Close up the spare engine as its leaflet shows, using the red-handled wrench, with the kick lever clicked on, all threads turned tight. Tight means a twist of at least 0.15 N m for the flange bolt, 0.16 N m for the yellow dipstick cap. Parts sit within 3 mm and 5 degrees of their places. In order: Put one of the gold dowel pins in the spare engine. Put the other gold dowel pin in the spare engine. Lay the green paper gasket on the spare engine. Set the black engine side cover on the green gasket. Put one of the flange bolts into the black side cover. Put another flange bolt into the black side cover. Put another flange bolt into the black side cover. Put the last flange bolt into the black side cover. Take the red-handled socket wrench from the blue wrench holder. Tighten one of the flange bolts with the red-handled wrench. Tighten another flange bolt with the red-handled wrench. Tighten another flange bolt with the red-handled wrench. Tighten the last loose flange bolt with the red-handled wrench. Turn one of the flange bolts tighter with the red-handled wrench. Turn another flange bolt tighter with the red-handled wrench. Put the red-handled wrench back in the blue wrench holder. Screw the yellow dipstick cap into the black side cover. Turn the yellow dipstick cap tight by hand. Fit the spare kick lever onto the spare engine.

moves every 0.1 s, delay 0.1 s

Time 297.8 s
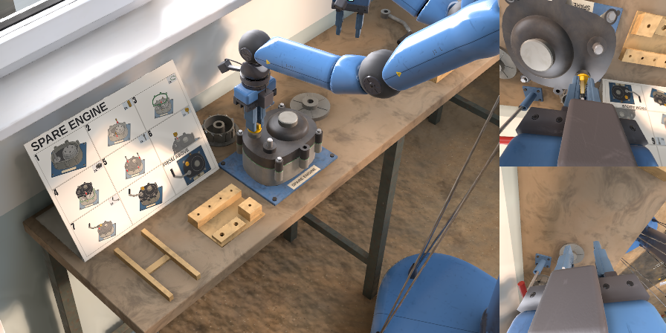C545 R557814690500600500597500475040e621773645 L495826610500600500428500431008e560752565

hold
hold
hold
L501500500500523500500
L501500500500547500500
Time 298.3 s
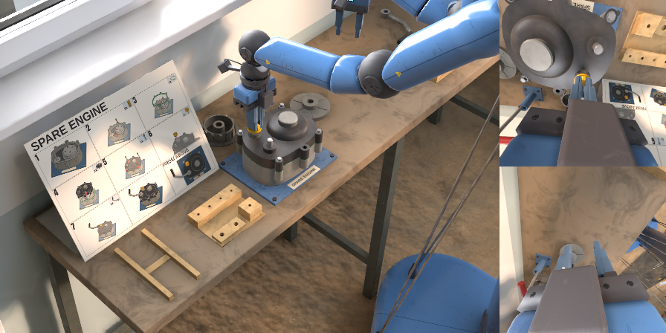C545 R557814690500600500597500475040e621773645 L495826610500600500425500434007e560752565

L501500500500555500500
L501500500500555500500
L501500500500555500500
L501500500500555500500
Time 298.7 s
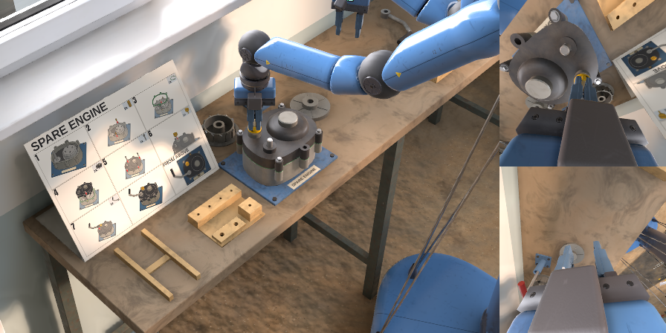C545 R557814690500600500597500475040e621773645 L495826610500600500401500511007e560752565

L501500500500555500500
L501500500500555500500
L501500501500555500500
L501500501500556500500
